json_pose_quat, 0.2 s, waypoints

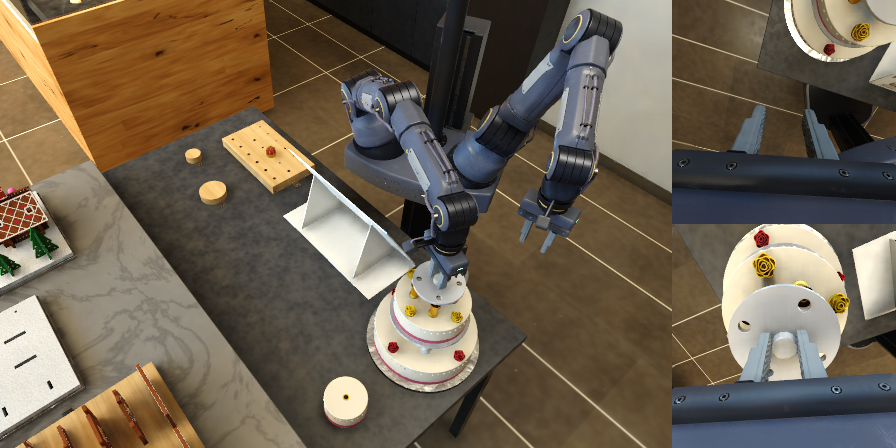R 523 190 288, 0 0 -100, -67 -74 0, 26. L 391 359 365, 0 0 -100, -21 -98 0, 39. Base. Camera 1235 269 1235, -60 -29 -75, -43 90 0
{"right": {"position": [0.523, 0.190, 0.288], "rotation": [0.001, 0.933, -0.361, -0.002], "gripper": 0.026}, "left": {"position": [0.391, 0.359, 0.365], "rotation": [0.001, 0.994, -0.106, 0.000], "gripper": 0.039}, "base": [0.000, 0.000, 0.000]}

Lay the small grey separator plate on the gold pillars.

{"right": {"position": [0.526, 0.188, 0.284], "gripper": 0.000}}
